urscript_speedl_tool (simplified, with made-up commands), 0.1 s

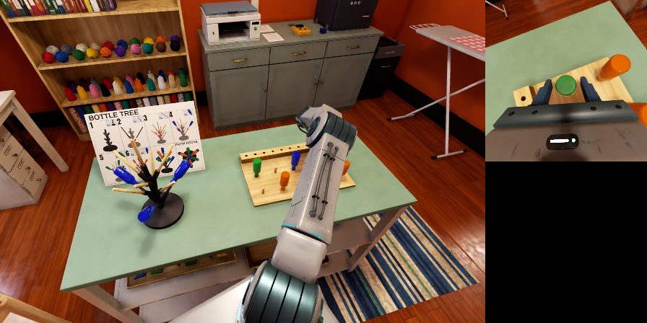R 390 709 755, 64 76 -5, -7 0 -100, 56. Base. Head -28 46. Camera 789, 0 71 70, 100 1 0

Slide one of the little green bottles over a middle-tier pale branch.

speedl(in_tool([0.000, 0.000, 0.000, 0.03, 0.00, -0.03]), a=5)
rq_move(126)
set_base([0.000, 0.000, 0.00])
set_head([0.00, 0.00])
